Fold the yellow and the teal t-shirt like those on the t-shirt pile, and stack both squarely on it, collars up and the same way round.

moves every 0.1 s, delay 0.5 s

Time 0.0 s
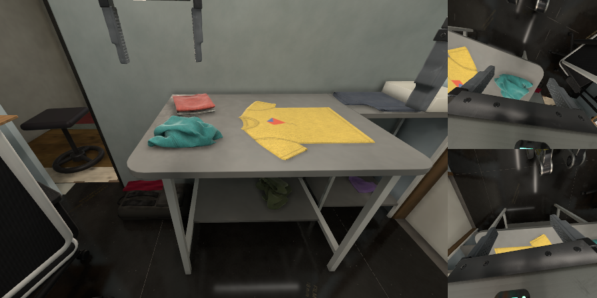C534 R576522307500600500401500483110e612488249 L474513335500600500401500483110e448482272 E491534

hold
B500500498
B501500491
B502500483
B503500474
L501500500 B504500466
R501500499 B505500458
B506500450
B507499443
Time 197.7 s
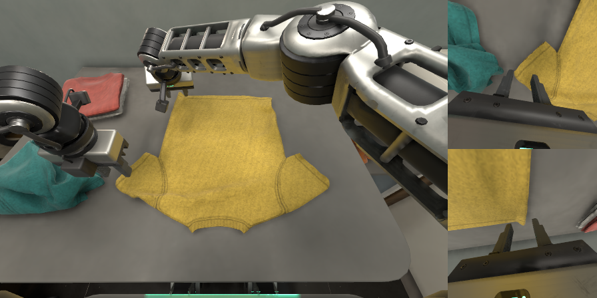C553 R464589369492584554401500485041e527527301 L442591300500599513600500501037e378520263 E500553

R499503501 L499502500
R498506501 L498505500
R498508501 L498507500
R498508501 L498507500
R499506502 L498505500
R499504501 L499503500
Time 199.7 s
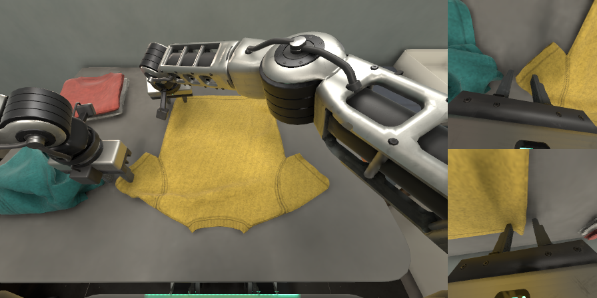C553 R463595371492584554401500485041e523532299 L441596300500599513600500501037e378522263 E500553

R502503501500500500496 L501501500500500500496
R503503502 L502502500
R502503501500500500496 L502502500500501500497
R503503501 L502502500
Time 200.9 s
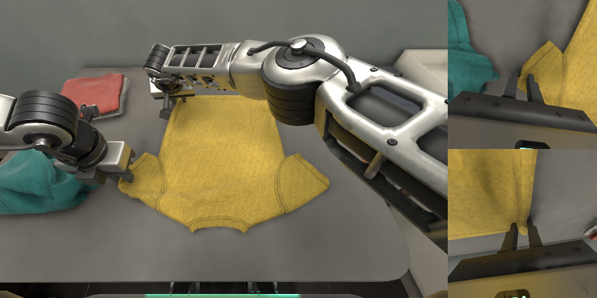C553 R464596372492584554401500485016e525532300 L443597300500599514600500501015e379523265 E500553

R503504500500500500497 L502502500500500500497
L502503500
R503504501 L502502500
L502502500
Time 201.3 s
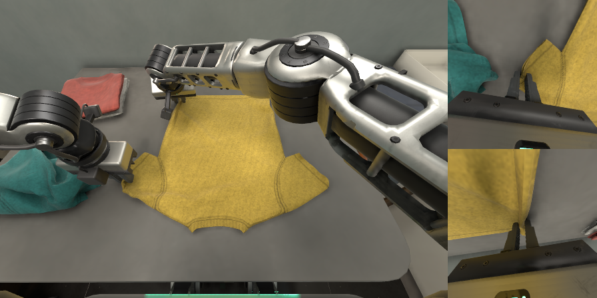C553 R465596372492583554401500485013e525532301 L444597300500599514600500501012e379522266 E500553

R503504500
L501503500499500500490
hold
hold
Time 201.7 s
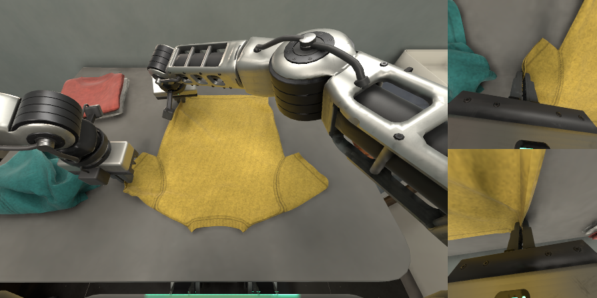C553 R466596372491583555401500485004e527532301 L445597300500599514600500501004e380522267 E500553

hold
R501502500499501500500 L500497500501499501500
R502499500 L501492500
R502496500498501501500 L503485501
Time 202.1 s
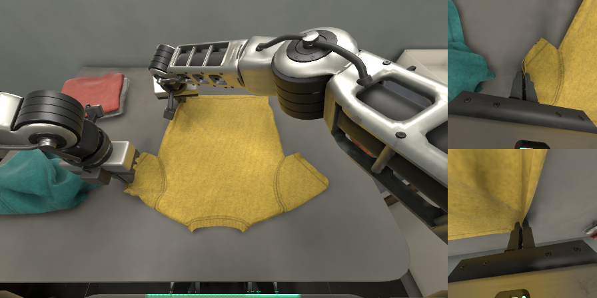C553 R466596372491583555401500485004e528532302 L445597300500599514600500501004e380522268 E500553

R502493501498501502500 L504480501501500501500
R502490501499501503500 L507477500502500501500
R503490500499501503500 L509476500502500501500
R504491500499501503500 L512477500502500501500
R505492500499501503500 L514478500502500501500
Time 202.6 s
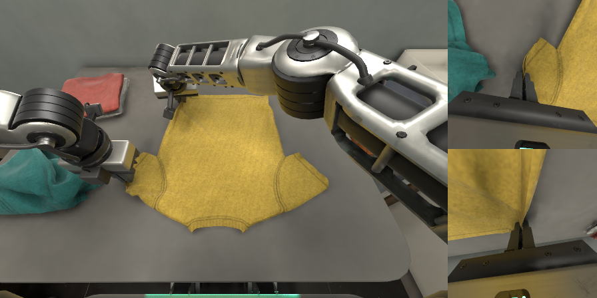C553 R467595372492584554401499486004e528531302 L446594300499599514600500501004e380521268 E500553

R506492500499501504500 L517480500e514483515
R506493500499501504500 L520483500501500501500
R507495500499501503500 L522485500502500501500
R507496500499501503500 L523487500
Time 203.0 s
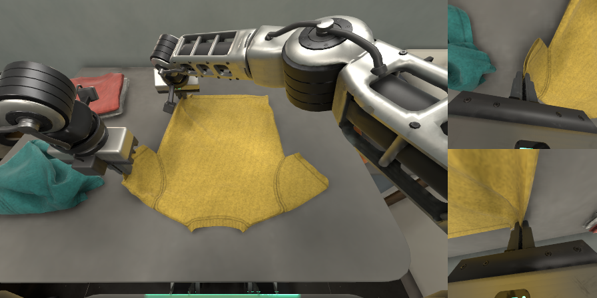C553 R468591372489584552401495487004e532528303 L449584300498598517600502502004e383517270 E500553

R508496500499501503500 L524489500502500500500
R508497500499501503500 L525491500
R508498500500501503500 L525492500501500501500
R509498500500501503500 L526494501502500501500
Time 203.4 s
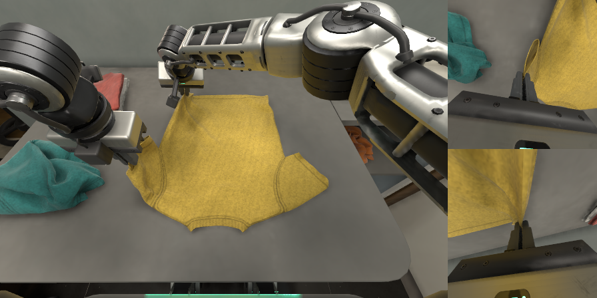C553 R470588372485584551401489489004e537525305 L457576300496598520600503502004e390510278 E500553

R509498500499501503500 L526496501e529489516
R508499500499501503500 L526498500501501500500e529490514
R509500501499501503500 L526500500502501500500
R509501500499501503500 L527502500502500500500
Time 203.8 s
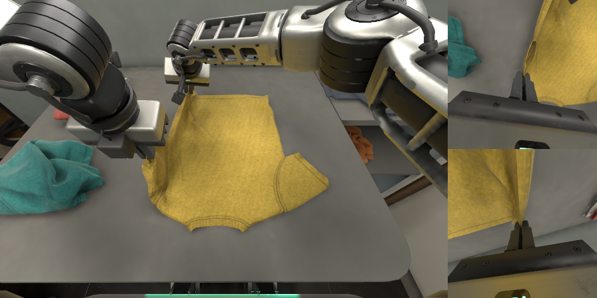C553 R474586372482584551402485491004e543524306 L467571300496597522600504502004e400505287 E500553

R509502500499501503500 L527505500502500501500
R508502500500501502500 L526506500
R508502500500501503500 L525507500501500500500
R509503500499501503500 L524508500502500500500
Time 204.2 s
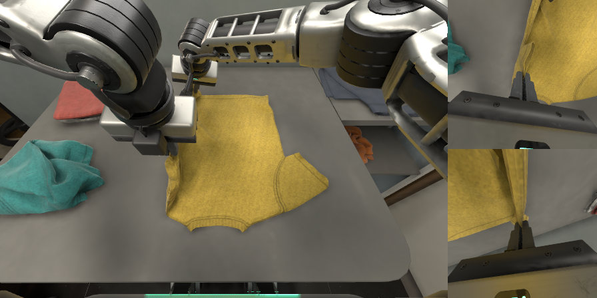C553 R477586372479584550402480492004e549523307 L479569300495597524600505501004e413501293 E500553

R508504500499501503500 L524511500502500501500
R507504500499501503500 L523514500502500501500
R507506500499501503500 L521516500
R507506500499501503500 L518518500502501500500
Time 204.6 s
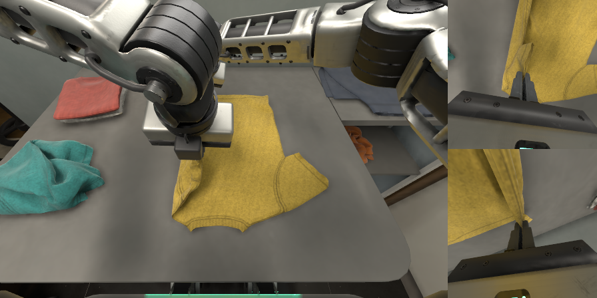C553 R481586372477583550403477494004e553523307 L489571300494596527600506501004e424500298 E500553

R505507500499501504500 L515521501502500501500
R504507500500502504500 L513522500502500501500
R503507500500502504500 L510522500502500500500e520508501
R502507500499501503500 L507520500502500500500e515507501
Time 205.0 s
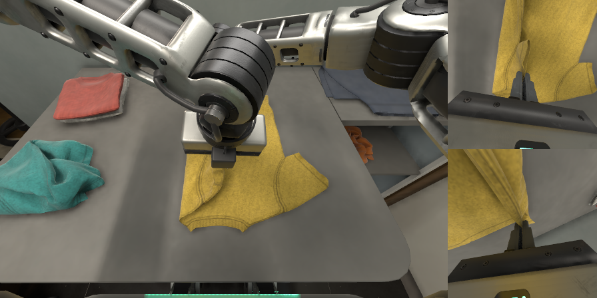C553 R485588372473583549404471496004e559525307 L501577301493595529600507502004e440503302 E500553

R502506500499500502500 L504516500
R501504500500500502500 L502512500501500501500
R500502500 L501507500
hold
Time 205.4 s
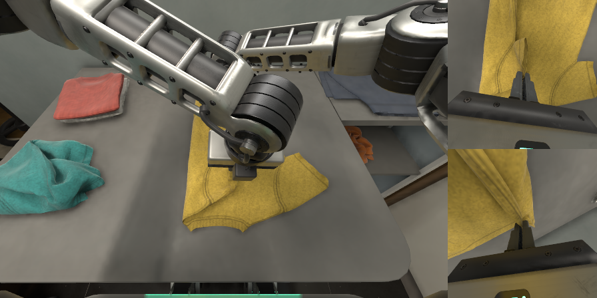C553 R487591372470582549406466498004e562527307 L507586301492594532600508502004e449508304 E500553

hold
hold
hold
R498500500 L496499500
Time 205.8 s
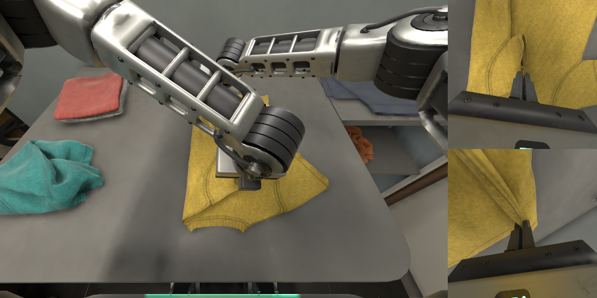C553 R488593372467581549407463499004e563528307 L509592301491594534600509502004e453511304 E500553

R497500500 L493500500
R496500500 L492500500
R497500500 L493500500
R497500500 L492500500
R497500500 L493500500
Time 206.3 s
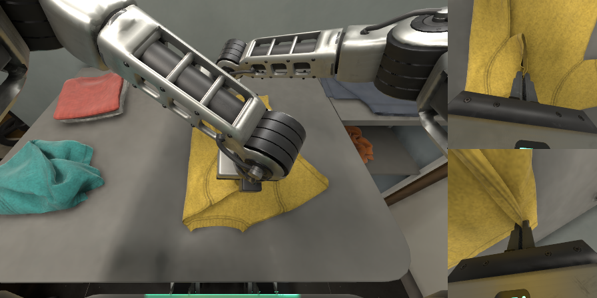C553 R487593372467581549407463499004e563528307 L509593301491594534600509502004e452511304 E500553

L496500500
hold
hold
hold
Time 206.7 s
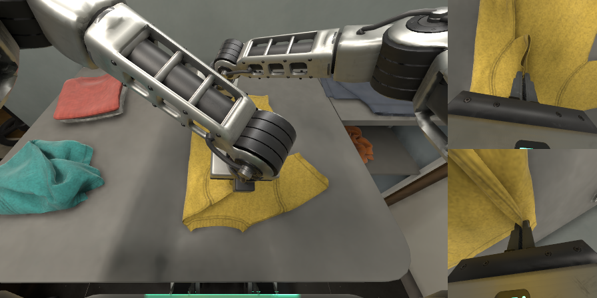C553 R486593372467581549407463499004e562529307 L506592301491594534600509502004e450510304 E500553

R502500500500500500520 L502500500500500500520
R504499500 L503500500
R505499501 L504501500
R505499501 L505500500
R507499500 L507500500
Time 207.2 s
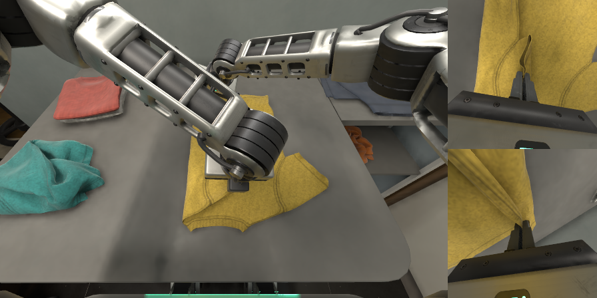C553 R485593372467581549407463499004e561529307 L504592301491594534600509502004e448510304 E500553

R509499500 L509499500
R510500500 L510499499
R510500500 L510499500
R509499500 L510499500
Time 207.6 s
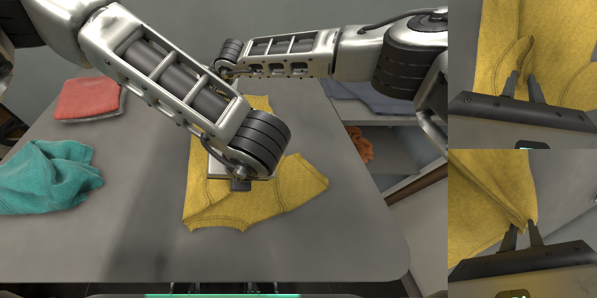C553 R487593372467581549407463499024e562528307 L505593301491594534600509502024e449510304 E500553

R509498500 L509498500
R507491499 L506491500
R504484498 L502484500
R503480497 L500480500
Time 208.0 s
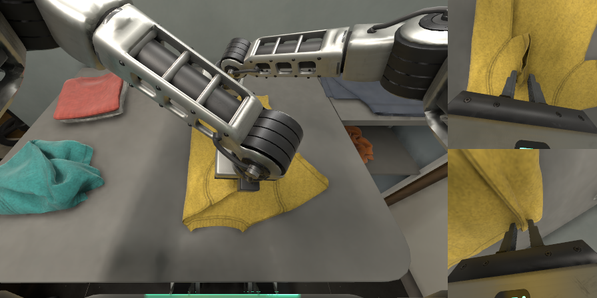C553 R491593372467581549407463499024e567528307 L510592301491594534600509502024e453511304 E500553

R503482497 L499482500
R501489498 L500489500
R500496500
hold
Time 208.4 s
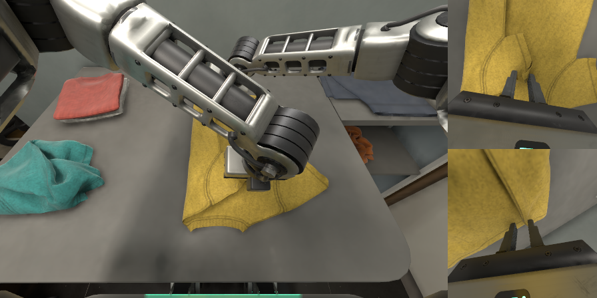C553 R494590372467581549407463499024e570525306 L513589301491594534600509502024e455509304 E500553

R500500500 L500500501
R502500500 L499499500
R509498499499500498500 L494497500
R518495497498500497500 L487494501500500499500
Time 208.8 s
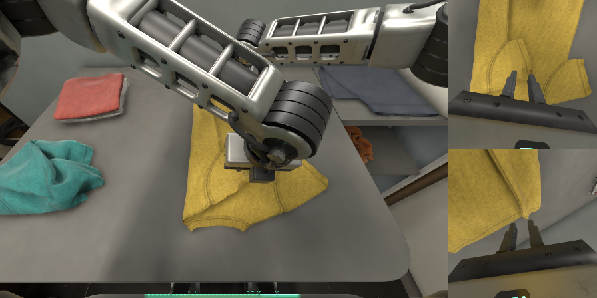C553 R495584371467581549407463499024e572523306 L513583301491594534600509502024e453507303 E500553

R528492496497500495500 L480491502499500498500
R536490495497500494500 L475489502
R542487492496499493500 L471487503498501499500
R546487490495499491500 L469486505498501499500e459491493
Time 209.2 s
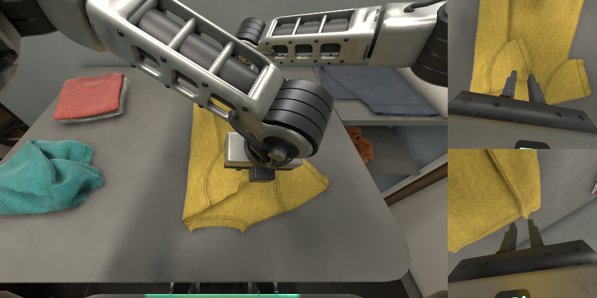C553 R495584371467581549407463499024e572523306 L513583301491594534600509502024e453507303 E500553

R546486488495499491500 L468486507498500498500e458490489
R547487486495499490500 L467486508498500498500e456495487
R547487484495499489500 L466486511498500498500e454498484
R545488481494499489500 L465486514498500498500e454501481
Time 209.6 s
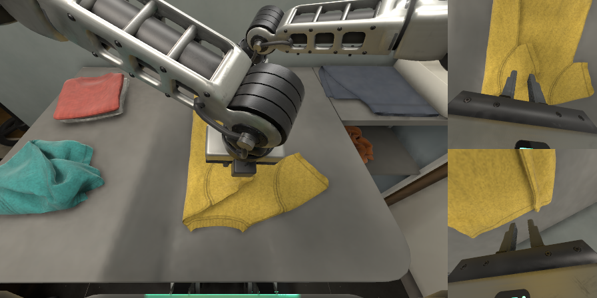C553 R507580370473585546405469500024e579519303 L504580301493594533600507502024e443504303 E500553

R542490476493499489500e519487484 L466487517497500498500
R539492471493499490506e519486482 L467489519497500498505
R534494466493500493500e524492478 L469492524500500498500
R531496461494500497508e527498475 L472494528502500499503
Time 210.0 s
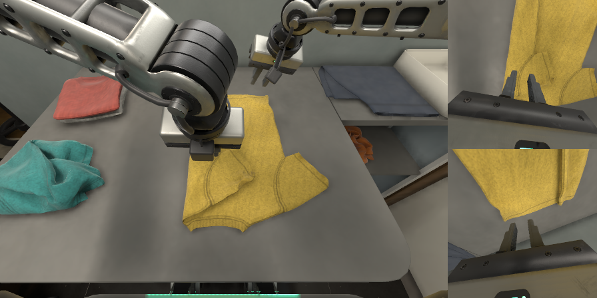C553 R530574364486591539401484500024e593512296 L488572305496595530600504501024e419501296 E500553

R527497458494500499500 L476495532503500500500
R523497456494500500503 L479496535503499501504
R518498454494500500500 L482498538503499501500
R514498453495500500503 L485498540503500500503
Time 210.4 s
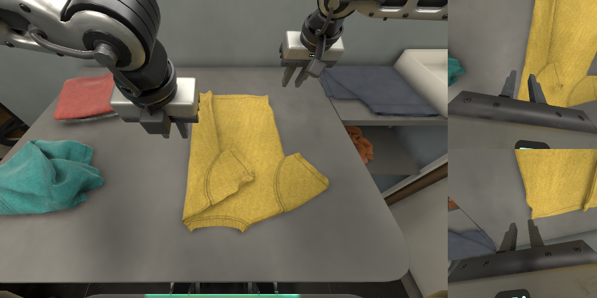C553 R546570354498595531400498499025e601508290 L475568311499596527600500500029e405503289 E500553

R510499456496501500500 L489499538503500500500
R506500460496501500500 L492499535
R503500468496500500500e509502483 L495499528502500500500e507499506
R502500476497500500500 L498499521
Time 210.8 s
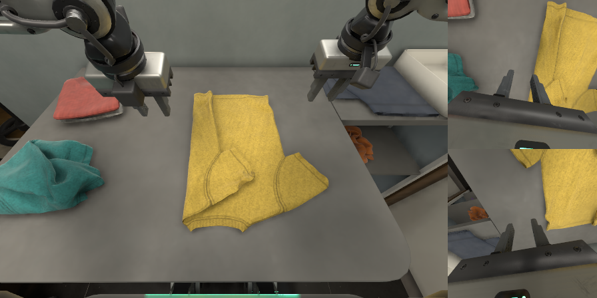C553 R558568336500597523400501499036e613508278 L464565325500595530600500501036e397506284 E500553

R500500487 L499499511
R500500496 L500500504
hold
hold
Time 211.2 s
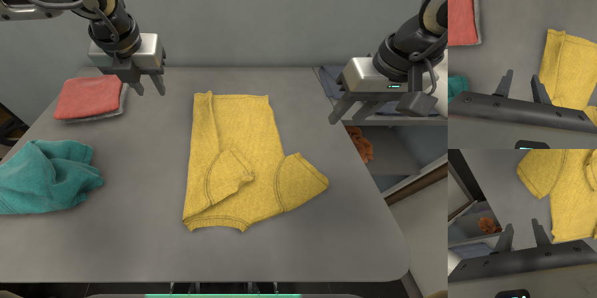C553 R563567315500599516400500499039e622511264 L458565343500594533600500501039e398508286 E500553

R499501500 L507500501501500500500
R499502499 L514500504
R499503498 L522501507501501500500
R499503497 L527501508502502500500
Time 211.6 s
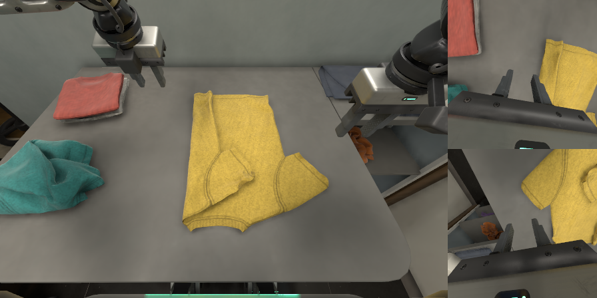C553 R563567310500599514400500499039e623511263 L458564347500594534600500501039e399508287 E500553

R498504497 L531501509503501500500
R497505497 L533502510503501500500
R497506496 L535503511502502500500
R498506496 L535504511502502500500
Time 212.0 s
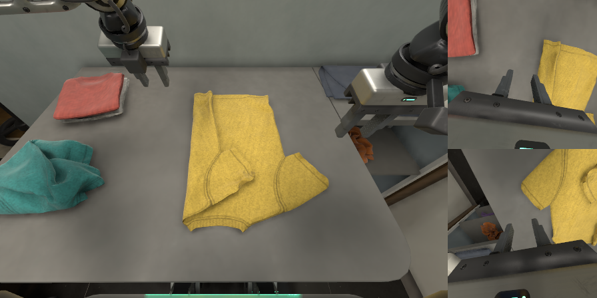C553 R563568310500599514400500499039e623512263 L462564348500594535600500501039e403508290 E500553

R498506496 L535504511503502500500
R498506496 L534504511504501500500e530499510
R498507496 L534506510503501499500
R498508496 L534507510503502499500
